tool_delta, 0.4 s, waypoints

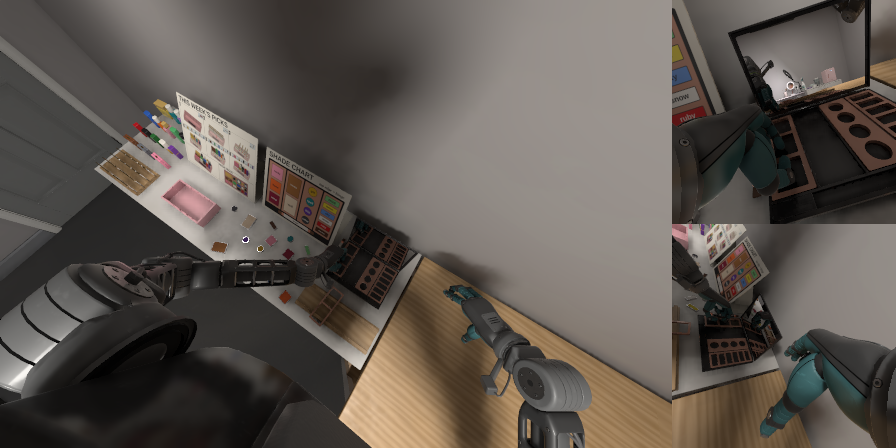R 317 633 -10, -1 100 1, -18 -1 98, 96, tips 15 -12 123, 21 106 124, 4 106 125, -13 107 122. L 23 889 179, 30 95 -11, -47 5 -88, 5, tips 17 -33 106, 18 -61 108, 7 -44 72, -10 -40 65. Base. Head 35 69. Camera 897, 0 93 36, 100 0 0

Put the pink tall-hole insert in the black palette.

R500500500t500500500i500500500r500500500 L504499489500500500501t500499500i500500500m500501502r500500501 B500500500
